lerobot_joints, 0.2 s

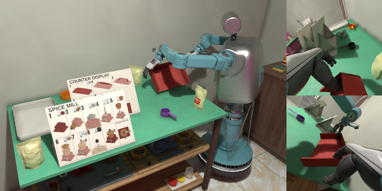R joints 95 20 -82 130 45 -78 65, 411 61 154, 14 12 -98, 69 71 18, 67, tips 15 5 124, 21 85 125, 4 89 125. L joints 113 50 -102 99 61 -98 134, 595 351 145, 24 -9 -97, -15 -99 5, 63, tips 14 -2 124, 21 -80 125, 4 -80 126. Torso joints 206. Base. Camera -243 1838 936, 44 -75 -49, -86 -52 2
{"right_j1.pos": 95.0, "right_j2.pos": 19.8, "right_j3.pos": -82.4, "right_j4.pos": 130.3, "right_j5.pos": 44.7, "right_j6.pos": -78.0, "right_j7.pos": 65.2, "right_grip.pos": 70, "right_thumb_x.pos": 15.0, "right_thumb_y.pos": 5.1, "right_thumb_z.pos": 124.2, "right_index_x.pos": 20.7, "right_index_y.pos": 85.0, "right_index_z.pos": 125.4, "right_middle_x.pos": 3.8, "right_middle_y.pos": 89.4, "right_middle_z.pos": 125.0, "left_j1.pos": 113.0, "left_j2.pos": 50.1, "left_j3.pos": -101.9, "left_j4.pos": 99.2, "left_j5.pos": 61.3, "left_j6.pos": -97.6, "left_j7.pos": 133.6, "left_grip.pos": 66, "left_thumb_x.pos": 14.2, "left_thumb_y.pos": -1.9, "left_thumb_z.pos": 124.0, "left_index_x.pos": 20.8, "left_index_y.pos": -80.0, "left_index_z.pos": 125.2, "left_middle_x.pos": 4.3, "left_middle_y.pos": -80.2, "left_middle_z.pos": 125.5, "t1.pos": 206.2, "forward.pos": 0.0, "left.pos": 0.0, "turn_left.pos": 0.0}

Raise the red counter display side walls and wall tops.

{"right_j1.pos": 92.6, "right_j2.pos": 17.4, "right_j3.pos": -85.0, "right_j4.pos": 130.4, "right_j5.pos": 40.6, "right_j6.pos": -79.6, "right_j7.pos": 67.8, "right_grip.pos": 53, "right_thumb_x.pos": 14.9, "right_thumb_y.pos": 4.8, "right_thumb_z.pos": 124.1, "right_index_x.pos": 18.7, "right_index_y.pos": 71.0, "right_index_z.pos": 124.4, "right_middle_x.pos": 4.9, "right_middle_y.pos": 56.3, "right_middle_z.pos": 115.5, "left_j1.pos": 111.2, "left_j2.pos": 52.8, "left_j3.pos": -102.6, "left_j4.pos": 99.0, "left_j5.pos": 59.1, "left_j6.pos": -96.0, "left_j7.pos": 134.2, "left_grip.pos": 50, "left_thumb_x.pos": 28.9, "left_thumb_y.pos": -39.0, "left_thumb_z.pos": 118.0, "left_index_x.pos": 20.8, "left_index_y.pos": -79.7, "left_index_z.pos": 125.2, "left_middle_x.pos": 4.3, "left_middle_y.pos": -80.6, "left_middle_z.pos": 125.6, "t1.pos": 206.2, "forward.pos": 0.0, "left.pos": 0.0, "turn_left.pos": 0.0}
